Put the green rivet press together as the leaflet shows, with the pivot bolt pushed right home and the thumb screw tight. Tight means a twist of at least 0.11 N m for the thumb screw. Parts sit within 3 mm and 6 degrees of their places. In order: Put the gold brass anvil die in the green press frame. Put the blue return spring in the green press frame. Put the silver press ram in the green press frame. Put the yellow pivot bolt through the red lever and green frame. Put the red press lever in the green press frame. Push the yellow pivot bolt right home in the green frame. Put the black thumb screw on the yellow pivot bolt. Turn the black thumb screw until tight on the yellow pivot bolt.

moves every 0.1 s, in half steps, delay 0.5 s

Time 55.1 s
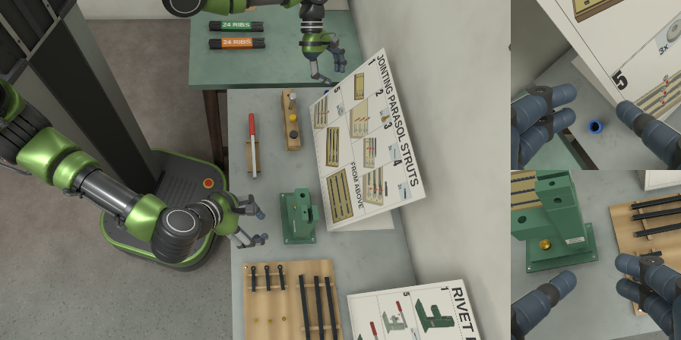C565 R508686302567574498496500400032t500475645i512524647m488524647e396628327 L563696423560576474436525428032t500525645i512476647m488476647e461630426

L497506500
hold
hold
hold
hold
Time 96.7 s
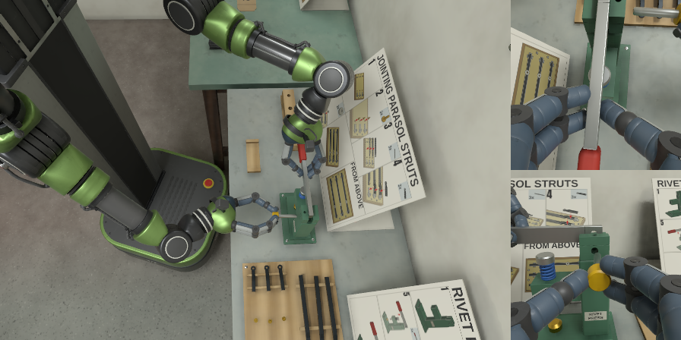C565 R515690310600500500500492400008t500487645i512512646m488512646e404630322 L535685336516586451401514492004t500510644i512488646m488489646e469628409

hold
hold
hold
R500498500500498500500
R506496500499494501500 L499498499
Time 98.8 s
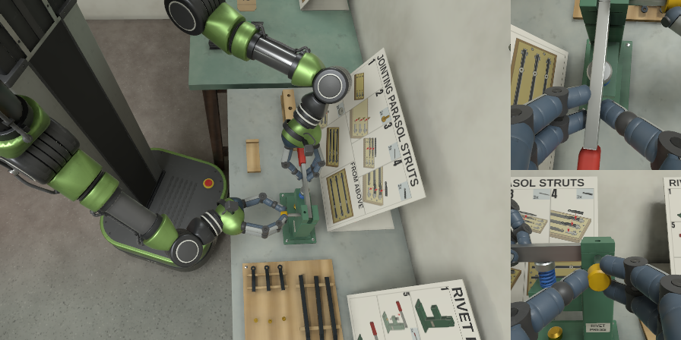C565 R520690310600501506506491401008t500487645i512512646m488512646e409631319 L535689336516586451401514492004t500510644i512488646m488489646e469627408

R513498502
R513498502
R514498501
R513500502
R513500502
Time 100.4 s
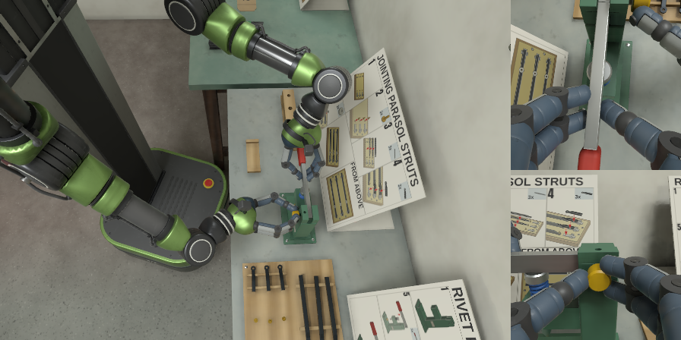C565 R527690311600501506506491401008t500487645i512512646m488512646e413631317 L535689336516586451401514492004t500510644i512488646m488490646e469627408

Lt500511500i500491500m500491500
Rm500501500 Li500493500
Rt500499500 Lt500507500
Rt500499500i500501500m500501500 Lm500497500
R497498500t500499500
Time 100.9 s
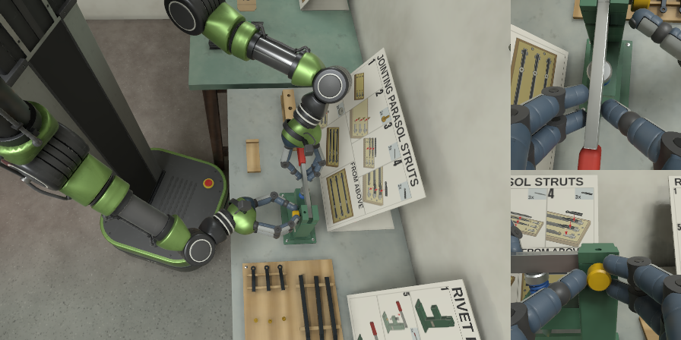C565 R527690311600501506506491401015t500484645i512515646m488516646e413631317 L535689336516586451401514492010t500513645i512485646m488487646e469627408

R492498499t500499500i500501500 L499490501
R486498499 L497480503
R480498502 L497458505499498501500
R479498500i500501500 L496442511499496501500
R477500499 L498436528502486506500
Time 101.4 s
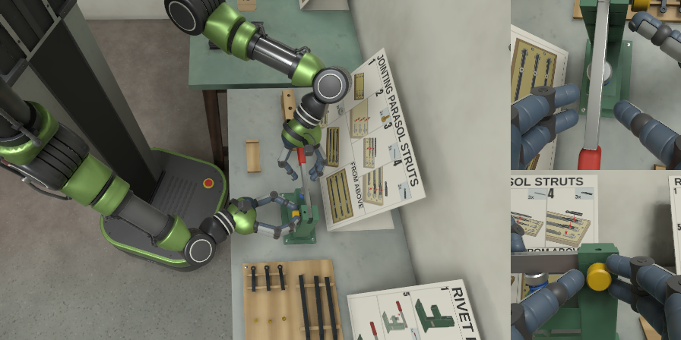C565 R527690311600501506506491401019t500481646i512517646m488517646e413631317 L535689336516586451401514492028t500523645i512478646m488478646e469627408

R479500494 L498446547507474507500
R487498488499496499500 L498464561508462512500
R493498483499494499500 L497480569509456513500
R500498479500494500500 L497492572510454515500
R501498477500494500500 L498496574510452515500
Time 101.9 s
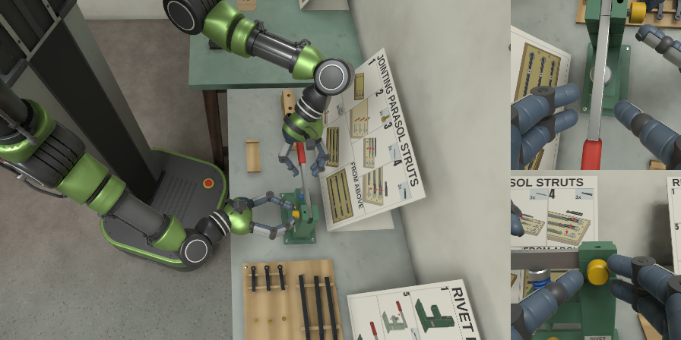C565 R524690310600501506506491401020t500481646i512518646m488518646e411631318 L535682337517585451401514490028t500523645i512478646m488478646e468628409

R503498479500494500500 L498498574510452515500
R503496482500494500500 L498500574510452515500
R502496487 L498498574510452515500
L498500574510452515500
R499500499 L498498574512452513500
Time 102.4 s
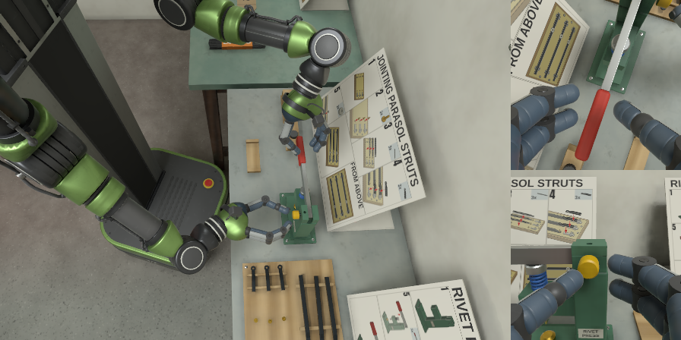C565 R523690307600500508508491401020t500481646i512518646m488518646e412631318 L535676350521590461407507465028t500523645i512478646m488478646e462629414

L498500574513452515500
L500504572513452515500
L498516571513454518500
L500542564514460519500
L501570555514470519500
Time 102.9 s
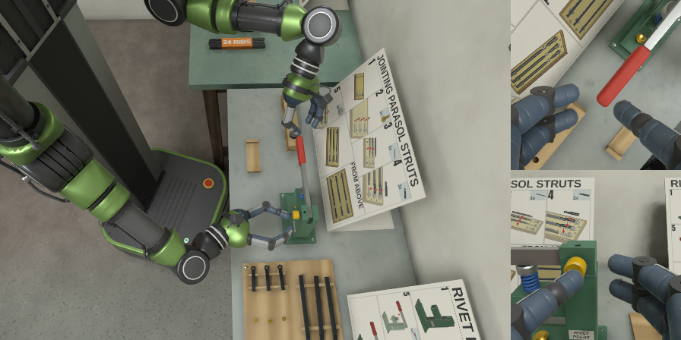C565 R523689305599500512512491401020t500481646i512518646m488518646e415631316 L535676365522594475424501436028t500523645i512478646m488478646e456631418

L501602537516484521500
L500620518514496519500
L500618506512504516500
L499604499508508515500
R497498500 L499578499506506510500
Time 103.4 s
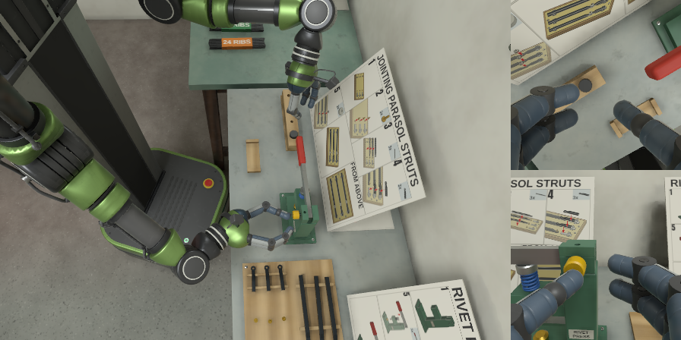C565 R523690305599500511511491401020t500481646i512518646m488518646e415631316 L535680380515598490448500415028t500523645i512478646m488478646e452631420

L499552499504504507500
L497528500
hold
hold
hold
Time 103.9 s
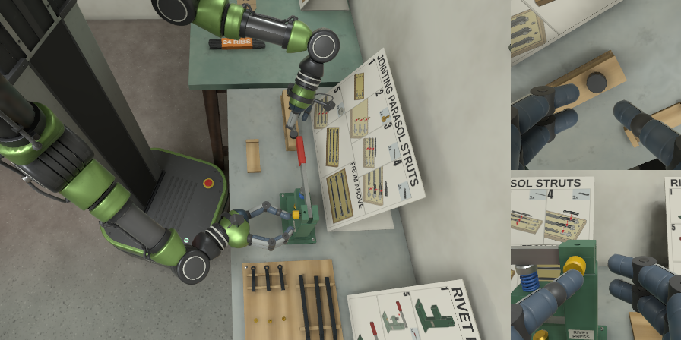C565 R523690304599501511511491401020t500481646i512518646m488518646e415631316 L535703383502600499449500414028t500523645i512478646m488478646e459630419

hold
R503500500
R504498502
R507498502
R507498502
R508498501
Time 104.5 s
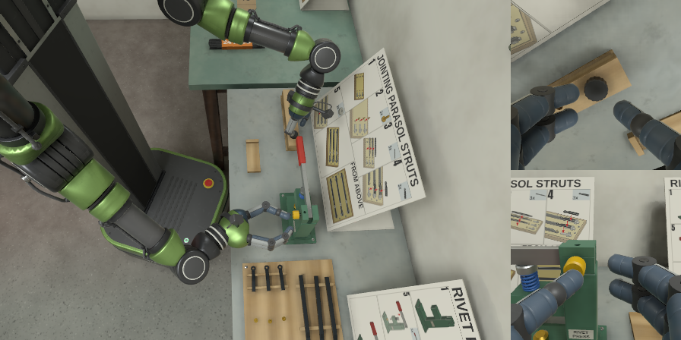C565 R523689304599500511511491401020t500481646i512518646m488518646e415631316 L535708383500600500448500414028t500523645i512478646m488478646e463630418

R508498501
R508498501
R507498502t500499500
R508498501500500497500
R499498501500500500500
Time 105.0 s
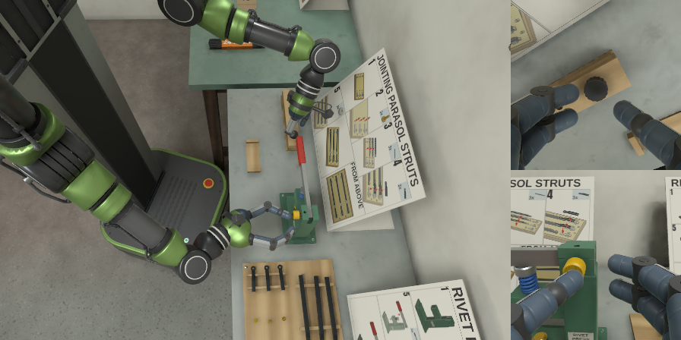C565 R524690305599501511511491401020t500481645i512518646m488518646e416631316 L535708383500600500448500415028t500523645i512478646m488478646e463630418

R497498500
R497498500500500500500
hold
hold
hold
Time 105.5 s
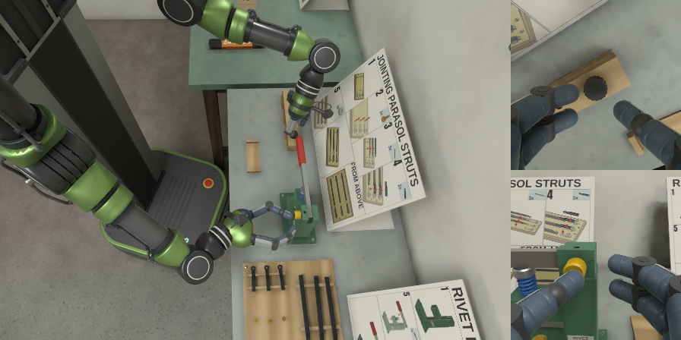C565 R525690305599500512512491401020t500481645i512518646m488518646e417631315 L535708383500600500448500415028t500523645i512478646m488478646e463630417

R486500499t500499501
R473498494
R460496488501498504500
R456490477504494510500
R457484466506488519500t500501499
R460478458508484525500
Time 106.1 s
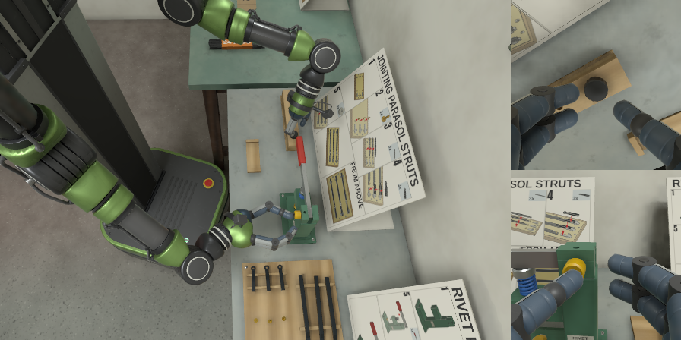C565 R525689305599500512512491401021t500480645i512518646m488518646e417631315 L535708383500600500448500414028t500523645i512478646m488478646e463630418

R469478458507484526500
R475482466506486522500
hold
R494494490
hold
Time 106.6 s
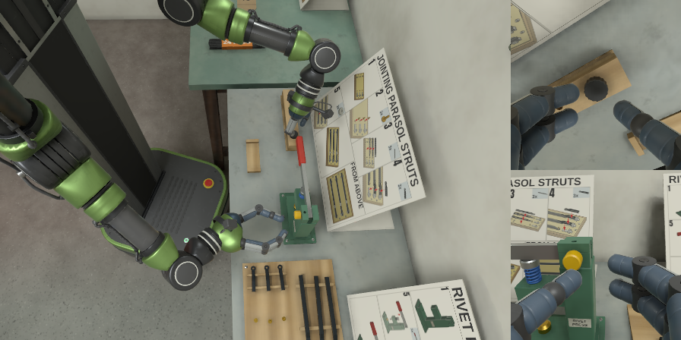C565 R518689302599505515515494401021t500480646i512518646m488518646e413631318 L535708383500600500448500414028t500523645i512478646m488478646e463630418

hold
hold
L497514500
L497528500
L497540500
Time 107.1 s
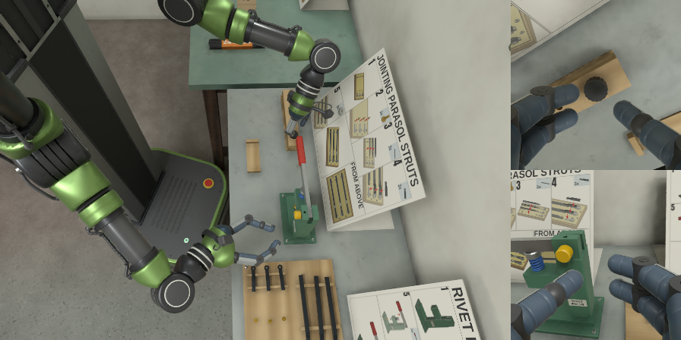C565 R514686295596517524524500403021t500481645i512518646m488518646e414631318 L535708383500600500448500414028t500523645i512478646m488478646e463630418

L500542500
L500536500
L500528500
hold
hold
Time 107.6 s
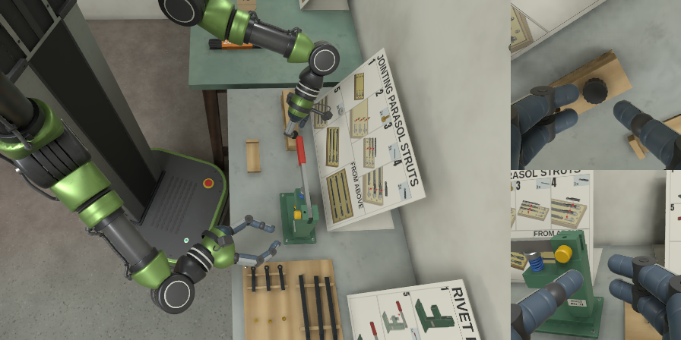C565 R514686295596517524524500403021t500481645i512518646m488518646e414631318 L535711383500600500448500415028t500523645i512478646m488478646e463629417

L499502501
hold
Lt500501501
Lm500499501
Lt500496501i500504501m500504501
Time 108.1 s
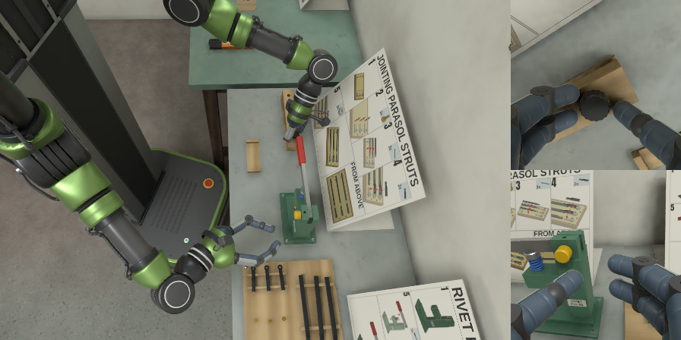C565 R514686295596517524524500403021t500481645i512518646m488518646e414631318 L535717383500600500448500415028t500523645i512478646m488478646e466629417

Lm500504500
Lt500495500i500504500m500505500
Lt500494500i500506500m500506500
Lt500494500i500506500m500505500
Lt500494500m500506500
Lt500497499i500502499m500502499
Lt500494497i500504498m500505498
Lt500490496i500506497m500507497
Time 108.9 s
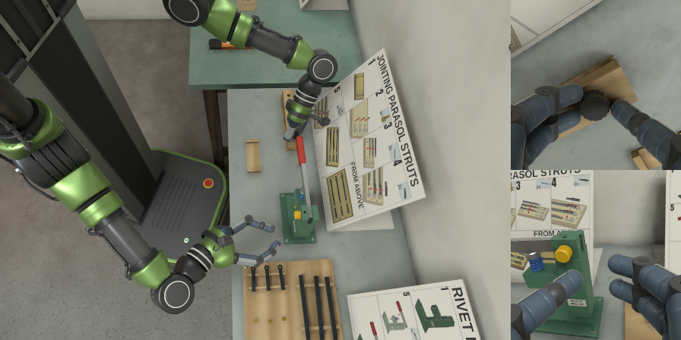C565 R514686295596517524524500403021t500481645i512518646m488518646e414631318 L535717383500600500448500415023t500521646i512481647m488481647e466629417

Lt500489496i500507497
hold
Lm500507498
hold
hold
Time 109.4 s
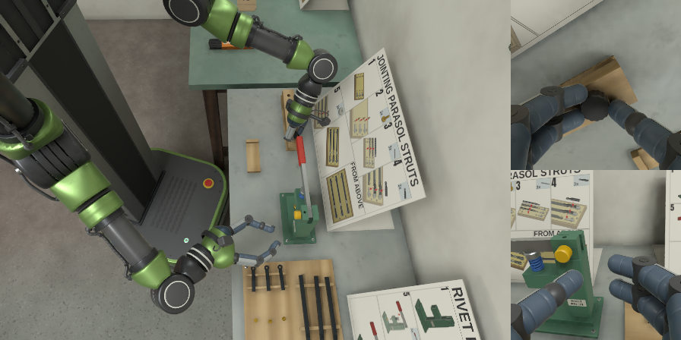C565 R514686295596517524524500403021t500481645i512518646m488518646e414631318 L535717383500600500448500415017t500519646i512485647m488484647e466629417

L496490501
L496476501
L499460501
L499448501
L497428500500494500500
L499406496500488500500
L498384491500480500500
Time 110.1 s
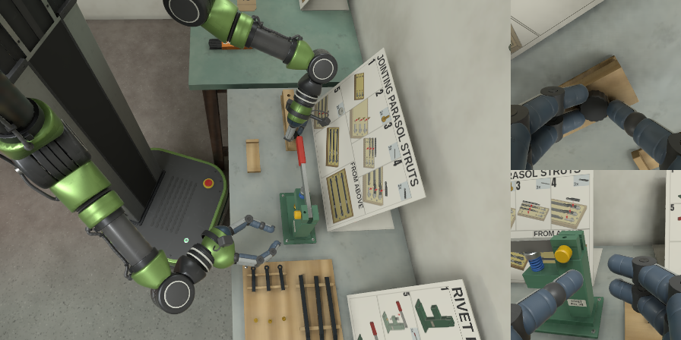C565 R514686295596517524524500403021t500481645i512518646m488518646e414631318 L535717383500600500448500414016t500518645i512485646m488484647e466629417

L496370490500476500500
L496362480500470500500
L495366467500466500500t500491497m500508497
L497394433500460500500
L496430402500456500500
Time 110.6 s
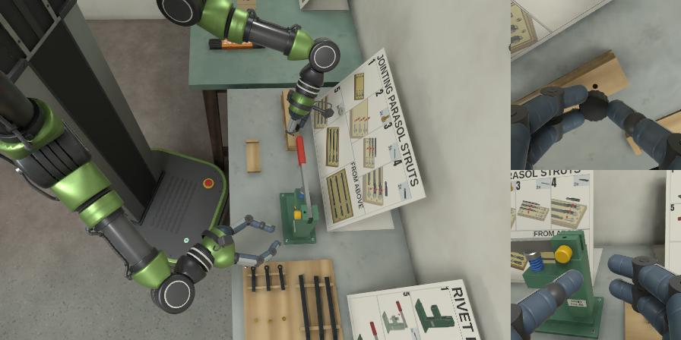C565 R514686295596517524524500403021t500481645i512518646m488518646e414631318 L535705383500600500450500413016t500517645i512485646m488484647e462630418

L497464372500454500500
L496484359500454500500
L496496354500454500500
L496500354500454500500
L496502354499454499500
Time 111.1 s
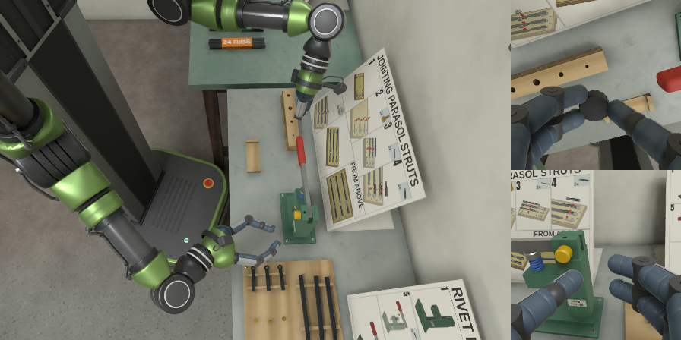C565 R514686295596517524524500403021t500481645i512518646m488518646e414631318 L535679377501600501470501405016t500517645i512485646m488484647e457630418

L496502354499454499500
L496502357499454499500
L496502362499456499500
L496502378499460499500
L497500396499468499500
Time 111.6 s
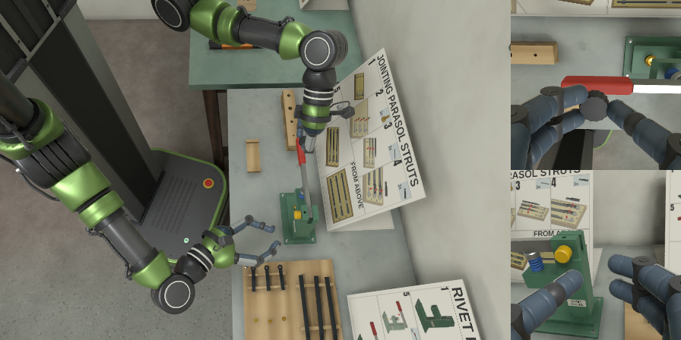C565 R514686295596517524524500403021t500481645i512518646m488518646e414631318 L534675350500600502502502400016t500517645i512485646m488484647e462629412

L499500423499476499500
L499498448499484499500
L497498473500490500500
L498498489
hold
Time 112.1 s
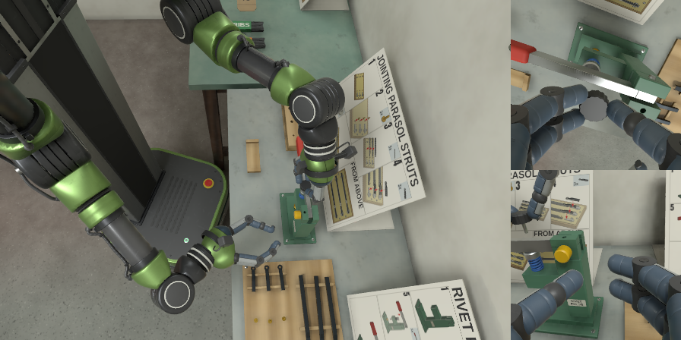C565 R514686295596517524524500403021t500481645i512518646m488518646e414631318 L534676321499600503533503405016t500517645i512485646m488484647e469626399

L499498501499500499500
hold
hold
hold
hold
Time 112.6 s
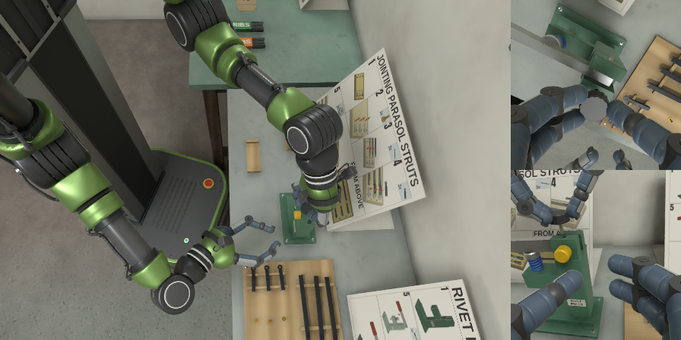C565 R514686295596517524524500403021t500481645i512518646m488518646e414631318 L534676310499600503544503410016t500517645i512485646m488484647e472622391

L500500503
L500500506
hold
hold
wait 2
L500500503
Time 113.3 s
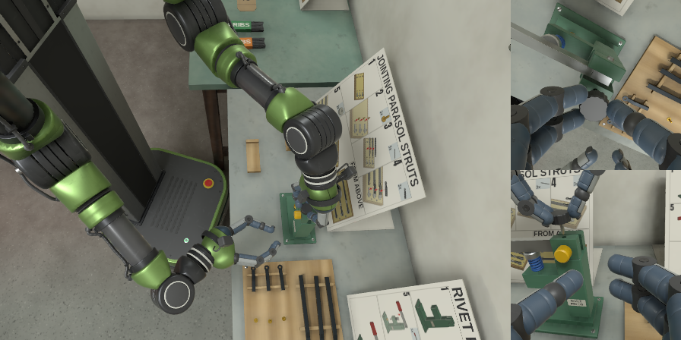C565 R514686295596517524524500403021t500481645i512518646m488518646e414631318 L534676310499600502544503410016t500517645i512485646m488484647e472623391

L500502503500498503500
L501504501498498504500
L501504501
L499504501
L499504501
L497506503
L499508501
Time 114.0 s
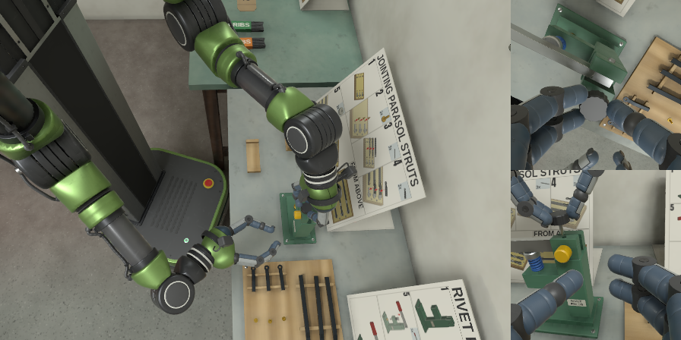C565 R514686295596517524524500403021t500481645i512518646m488518646e414631318 L534676310499600502544503410016t500517645i512485646m488484647e472623392

L499508501
L499508501
L499508501
hold
L498506504t500492498m500509497
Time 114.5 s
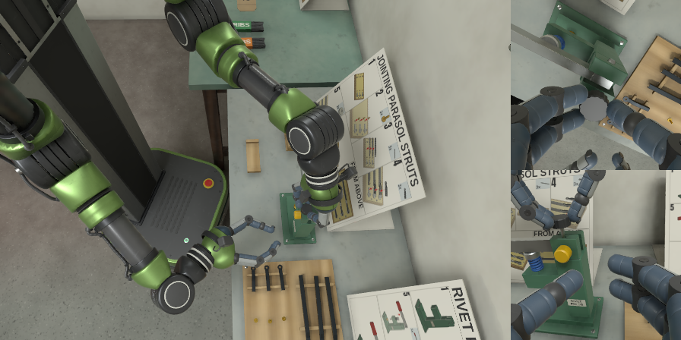C565 R514686295596517524524500403021t500481645i512518646m488518646e414631318 L534677310497600502544503410016t500517645i512485646m488484647e472622391

L498504504
L498504504
hold
L499498501
hold
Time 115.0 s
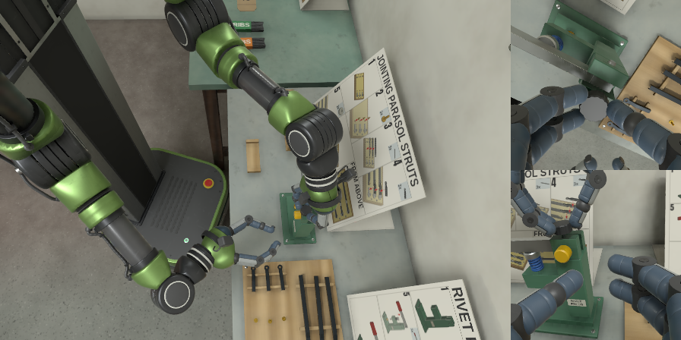C565 R514686295596517524524500403021t500481645i512518646m488518646e414631318 L534679310497600502544503410016t500517645i512485646m488484647e472622391

hold
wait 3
L497498505495514494500t500489496i500508497m500510496
L495500507491534490500t500483493i500513495m500515494
L495500507491570490500t500482492i500514495m500516493
L497500505496604493500t500481492
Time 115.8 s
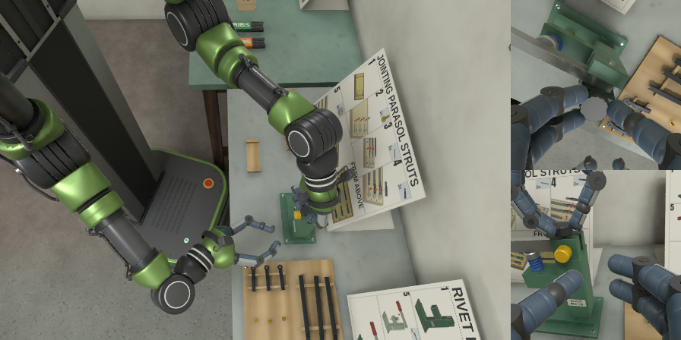C565 R514686295596517524524500403021t500481645i512518646m488518646e414631318 L534680310497600502544503410016t500518646i512485646m488484647e472622391

L498500504499630496500
L498498504502642496500
L498498504500646497500
L498498504500648497500
L500498503501648499500
L500498503503648497500
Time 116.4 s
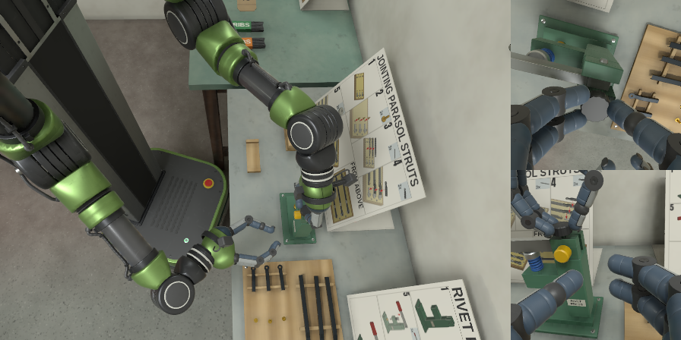C565 R514686295596517524524500403021t500481645i512518646m488518646e414631318 L534680311502600498515498401015t500518646i512487646m488486646e472623393

L500498503503646497500
L500498503504646496500
L500498503506646498500
L500498503506646498500
L500498503506646498500
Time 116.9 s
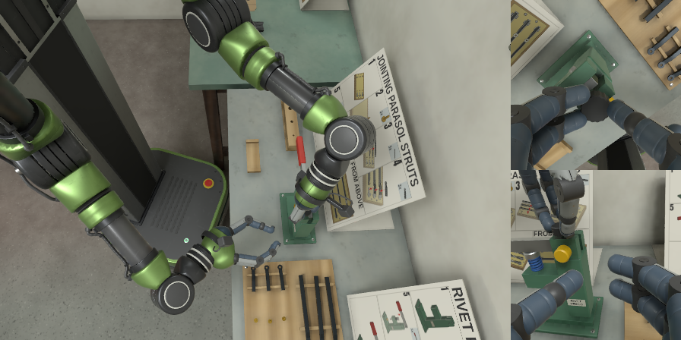C565 R514686295596517524524500403021t500481645i512518646m488518646e414631318 L534680310503600497424501435015t500518645i512487646m488486646e484615384

L500498503504646496500
L500498503505648493500
L500498503505648493500
L499498501505648493500
L499498501505646493500
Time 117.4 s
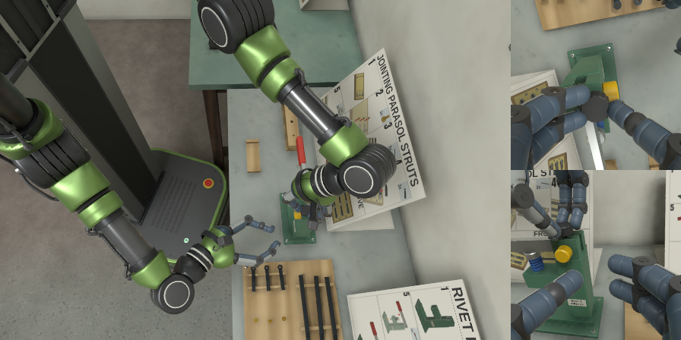C565 R514686295596517524524500403021t500481645i512518646m488518646e414631318 L534680310503600496405504531015t500518645i512487646m488486646e494600369

L499498501505646493500
L499498501505646493500
L499498501503646492500
L499498501503648492500
L499498501503648492500
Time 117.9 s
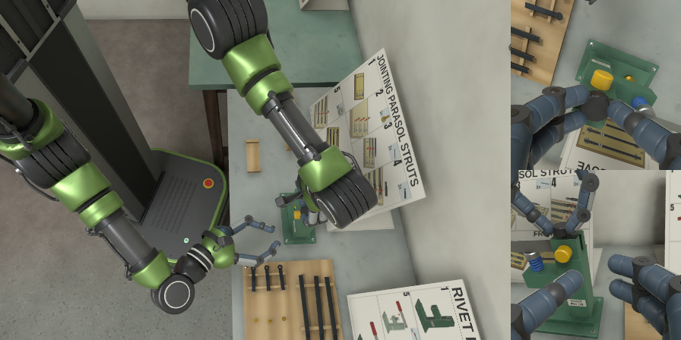C565 R514686295596517524524500403021t500481645i512518646m488518646e414631318 L534680311502600496477504597015t500518645i512486646m488486646e489598363

L499498501503648492500
L497498503502646493500
L497498503502646493500
L497498503500644494500
L497498503499638493500
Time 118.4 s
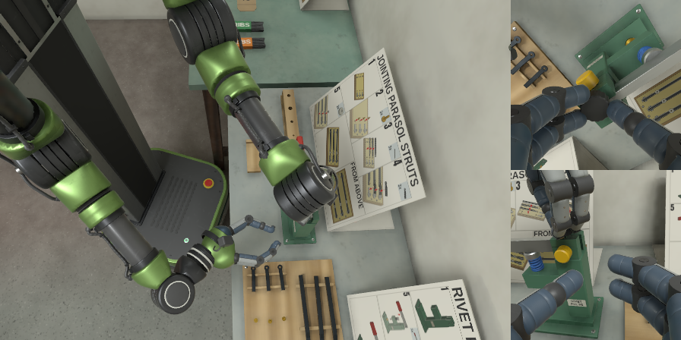C565 R514686295596517524524500403021t500481645i512518646m488518646e414631318 L534680311501600497571502571015t500518645i512486646m488486646e476612373

L499496501498602494500
L499496501498558494500m500513495
hold
hold
hold
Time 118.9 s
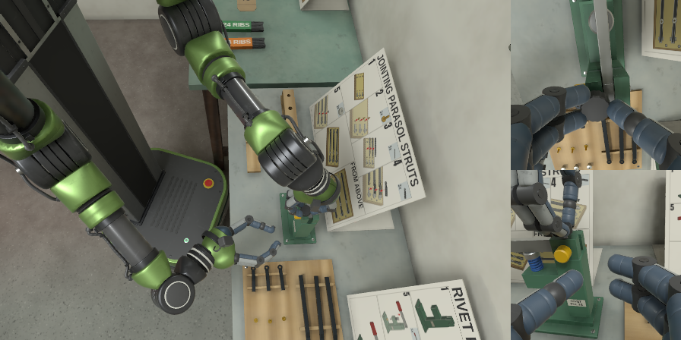C565 R514686295596517524524500403021t500481645i512518646m488518646e414631318 L534680311501600498597499476015t500518645i512487646m488486646e469622388

hold
L497498503499496501500t500489496i500507497m500508497
L497498503499488501500t500499500i500501500m500501500
L497498503499466501500t500501500i500499500m500499500
L497498503499440501500t500502500i500497500m500497500
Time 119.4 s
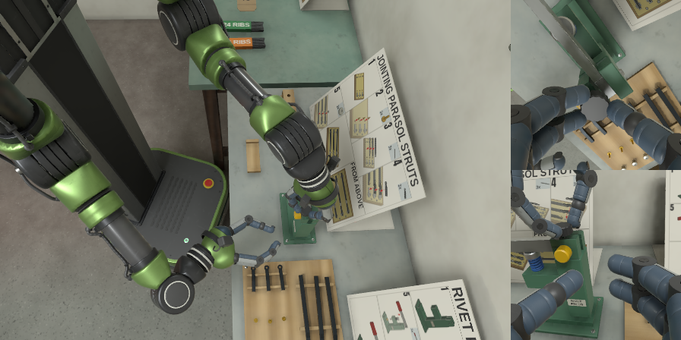C565 R514686295596517524524500403021t500481645i512518646m488518646e414631318 L534680311502600497577496436015t500518645i512487646m488486646e468624393

L497498503499410501500t500503500i500496500m500496500
L499498501497386503500t500503499i500493500m500495500
L500498500497370503500t500503499
L500498500497362503500m500497500
L501496501497360503500t500501500
L501496501498360504500t500499500
